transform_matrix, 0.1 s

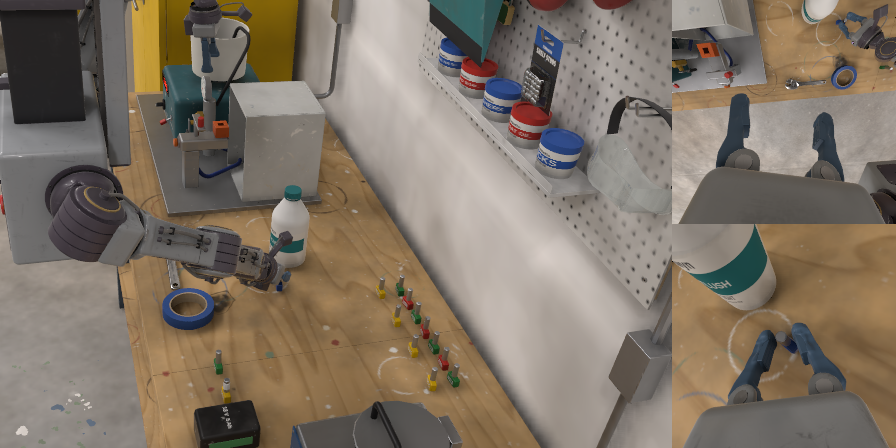R 460 127 47, 57 52 -63, 68 -74 0, 18. L 339 377 471, 12 -3 -99, -35 -94 -1, 72. Camera 16 -1242 1176, 32 76 -56, 94 -31 11
right matrix: 0.465 0.676 0.572 0.460 0.428 -0.737 0.524 0.127 0.775 0.001 -0.632 0.047; gripper: 0.018
left matrix: 0.929 -0.351 0.120 0.339 -0.350 -0.936 -0.030 0.377 0.123 -0.014 -0.992 0.471; gripper: 0.072

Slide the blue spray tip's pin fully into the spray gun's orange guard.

right matrix: 0.464 0.676 0.572 0.460 0.428 -0.737 0.523 0.127 0.775 0.002 -0.631 0.047; gripper: 0.000
